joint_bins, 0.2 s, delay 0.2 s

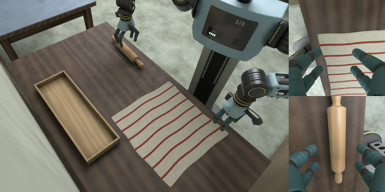R joints 43 134 -66 138 -78 59 27, 227 -445 99, 0 0 -100, -94 33 0, 69, tips 19 -43 131, 19 43 131, -19 43 131, -19 -43 131. L joints 109 51 -105 116 -79 84 40, 418 171 150, 0 -1 -100, 92 -39 1, 53, tips 19 35 131, 19 -34 131, -19 -34 131, -19 35 131. Torso joints 650. Base. Camera 927 102 818, -51 -30 -81, -56 83 5

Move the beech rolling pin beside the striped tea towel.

128 128 128 128 128 128 128 159 128 128 128 128 128 128 128 128 128 128 128 128 128 128 128 128 128 128 128 122 128 128 128 128 128 128 128 128 128 128 128 128 128 128 128 128
